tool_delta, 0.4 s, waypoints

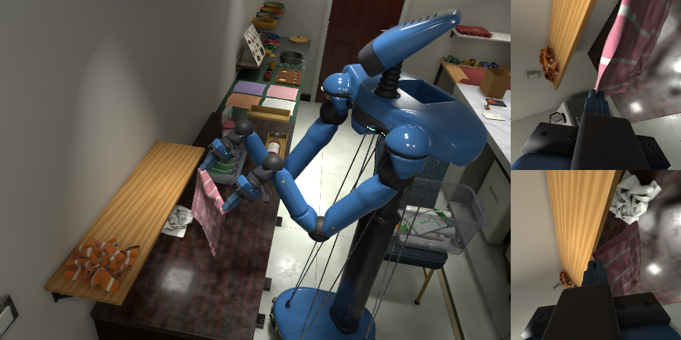R -140 898 1280, -67 67 -31, 62 74 28, 2. L -35 896 1043, -68 67 -31, 61 74 27, 2. Base. Camera 1247, 4 57 82, 100 -7 0

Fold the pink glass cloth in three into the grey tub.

R510478477502507506499 L510465492501507505501 B500501500
